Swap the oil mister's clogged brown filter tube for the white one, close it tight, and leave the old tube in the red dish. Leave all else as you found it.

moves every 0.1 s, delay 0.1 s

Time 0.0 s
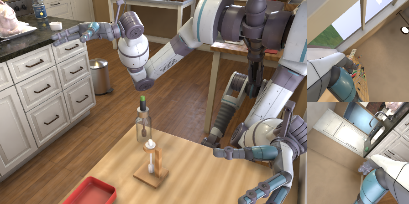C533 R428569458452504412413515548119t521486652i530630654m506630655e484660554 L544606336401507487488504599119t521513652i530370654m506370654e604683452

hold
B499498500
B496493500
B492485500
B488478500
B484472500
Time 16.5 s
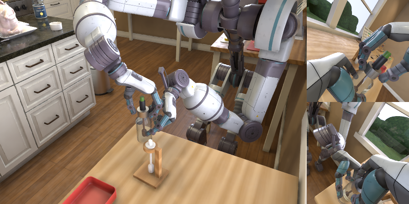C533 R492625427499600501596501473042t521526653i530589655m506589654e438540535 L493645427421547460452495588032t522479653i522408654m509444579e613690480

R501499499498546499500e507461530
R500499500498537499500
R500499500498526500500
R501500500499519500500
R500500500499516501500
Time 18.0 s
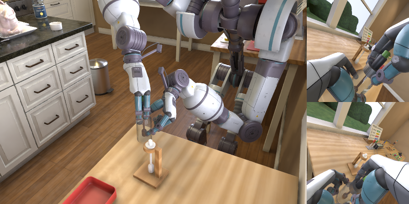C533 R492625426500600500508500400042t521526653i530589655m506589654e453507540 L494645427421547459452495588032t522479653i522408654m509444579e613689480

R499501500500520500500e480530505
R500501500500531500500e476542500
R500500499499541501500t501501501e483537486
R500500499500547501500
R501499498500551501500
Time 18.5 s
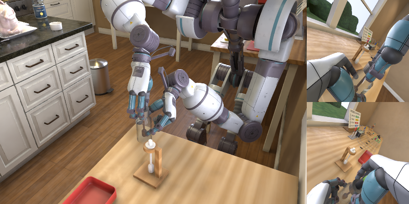C533 R491625426500600500456500410042t521526653i530588655m506589654e445522535 L493645427422547459452496588032t522479653i522408654m509444579e613690480

R502500498500552501500e509514450
R501501499500552501500e508523449
R499503500501552500500t501502499
R499501500502553500500e522505449
R501501500502553501500t501502499e527496453
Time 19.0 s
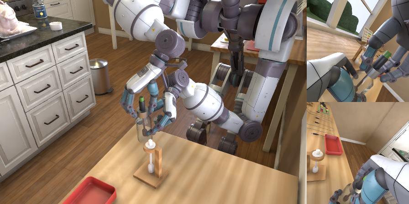C533 R491625426501600498401501483042t521526653i530588655m506589654e452528511 L493645427422547459452496588032t522479653i522408654m509444579e613689480

R502500500502552501500t501502500e525497460
R501500500502544501500
R500500500501533500500t501503500
R499501501501518500500
R500501501
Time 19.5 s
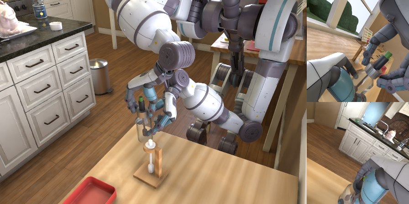C533 R491625426500600499417500556042t521527653i530588655m506589654e459529499 L494645427422547459452496588032t522479653i522408654m509444579e613690480

R501501500501501499500
hold
Rt501502500i500499500m500499500
R499500500500499500500t500501500i500495500m500495500
R499500500500498500500t501500500
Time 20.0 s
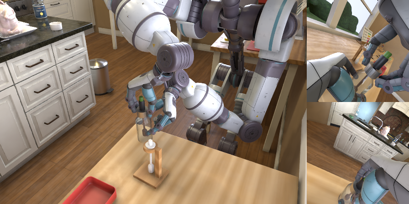C533 R491625426500600500418500558041t521527653i530588655m506588654e459530498 L494645427422547459452496588032t522479653i522408654m509444579e613690480

R500500500500494500500t500501500i500499500m500499500e501495502
R500500500500489500500t501510498i500497499m500500499
R500500500500473500500t502523495i500489497m500496498
R500500500500455500500t503534490i500481494m501491497e488492525
R500500500500446500500t503532490i500480494
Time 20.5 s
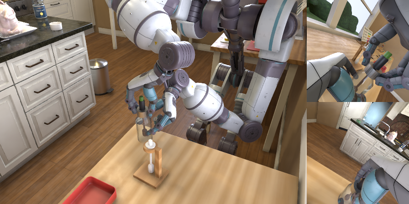C533 R492625426500600500405500532034t522530653i530584654m506584653e457527504 L494645427421547459452496588032t522479653i522408654m509444579e613689480

R500500501500444500500t503532490i499479493m501491497e478495544
R499500501500443500500t502531491i499479494m500491497e475499552
R499500501499443500500t502529491i499480494
R500500501499444500500t502527492i499482495m500492498e473511560 Lt502465492
R499500501499446499500t502524494i499485496m500494498
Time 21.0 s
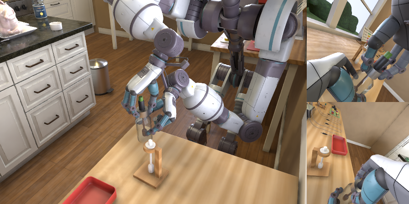C533 R492625426500600501423501437032t522531653i531584654m506583654e444528529 L494645427421547459452496588032t522479653i522408654m509444579e613690480

R499500501499452499500t501522494i499486496e482513550
R499500501499458499500t501520495i499487497m500495498
R499500500499461499500t501519495e495499528
R499500500499465499500t501518496
R499500500499470499500
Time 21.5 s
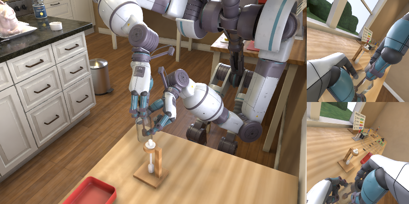C533 R492624426499600501492501400033t522531653i530585654m505584654e439530546 L493645427422547459452496588032t521479653i522408654m509444579e613689480

R499501500500473499500m501495498e494512510
R498501500500473499500e490528507
R499500499500472499500e485544507
R498501499500471499500e485553503
R499501500500470499500e489550497
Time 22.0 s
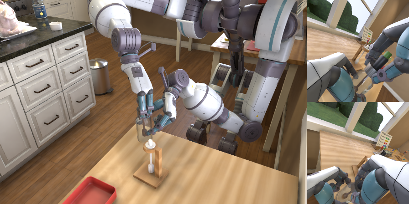C533 R492624426499600500542500409033t522530653i530584654m506584654e433546549 L493645427422547459452495588032t521479653i522408654m509444579e613689480

R500501500500470500500
R499501500501467500500
R499501500501463500500
R499501500501459500500e503519468
R499501500501452500500
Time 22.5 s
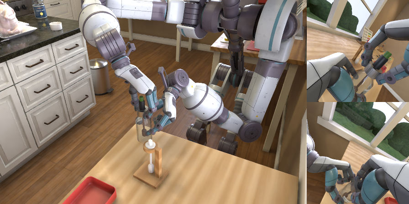C533 R492624427500600499582500443033t522531653i530584654m506584654e432559544 L493645427422547459452495588032t522479653i522408654m509444579e613690480

R500501499501446500500t499518496i500487497e511513449
R500501499502444500500
R500500499502444501500e519503443
R500501499501443502500e522493445
R499500499501443502500t501517496i499488497e524488448
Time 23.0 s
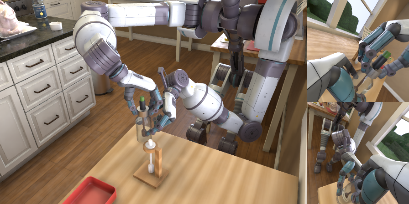C533 R492624427501600499595499532033t521531653i530584654m506584654e438566520 L493645427422547459452496587032t521479653i522408654m509444579e613690480

R499500499501443502500e524482455
R500500498501444502500e526463461 Le500500500
R500499499501444502500m500495499e530442468
R499499499501446502500e526450477
R499499499500456502500e517471486
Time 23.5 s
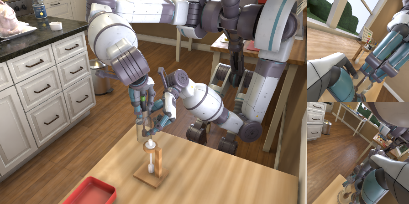C533 R492624427501600500513500599033t521530653i530584654m506584654e453547497 L493645427422547459452496588032t521479653i522408654m509444579e613690480

R499499500500469501500e510481494
R499500500500484501500
L500500500500500500500
hold
Rt502516496i500489497
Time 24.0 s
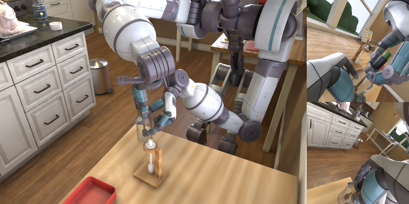C533 R491624426500600500475500597033t521530653i530584654m506584654e456542495 L494645427422547459452496588032t520479653i522408654m509444579e613690480

Rt501511498i500493498m500497499
Rt500503500i500498500m500499500
R499500501500502500500t500499500i500501500m500501500
R499500501500505500500
R500501500500513500500i500501500m500501500e499501501
R500501500499531500500t501500500i500501500m500502500e495504505
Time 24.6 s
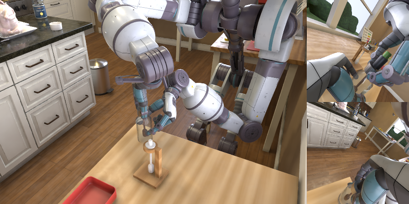C533 R491624427500600500480500598037t520528653i530585654m505585654e456542496 L494645427422547459452496588032t520479653i522408654m509444579e613690480

R500500500499547500500t501498500i500503500m500503500e490504513
R499500501500555499500m500503500e485505521
R500500501500557499500m500501500
R501500501499558499500e478504536
R500499500499558499500e478499542
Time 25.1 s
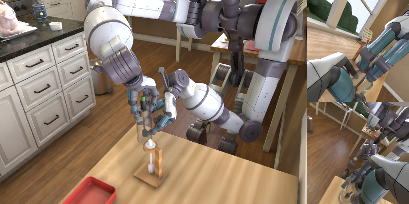C533 R492625427499600500563501578042t521526653i530588654m505588654e450544503 L494645427421547459452496588032t520479653i522408654m509444579e614689480

R500498500499558499500e475505550
R501500500499558498500
R500500500498557498500
R500499500498556499500e487487554
R501498500498553499500
